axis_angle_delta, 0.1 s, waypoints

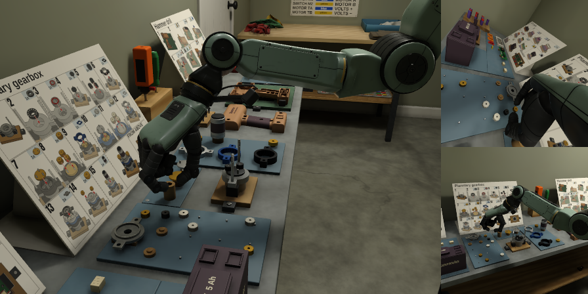R 706 1 55, 5 3 -100, 87 49 6, 9, tips 22 37 129, 24 77 131, 8 52 89, -13 48 79. Camera 753 659 437, -19 -89 -42, -98 21 0

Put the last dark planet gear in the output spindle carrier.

position: 1.7 1.0 -2.7; rotation: 0.02 0.00 1.00 6.2; gripper: 0.8; thumb: 0.0 0.0 0.0; index: 0.0 0.0 0.0; middle: 0.0 0.0 0.0; ring: 0.0 0.1 0.0
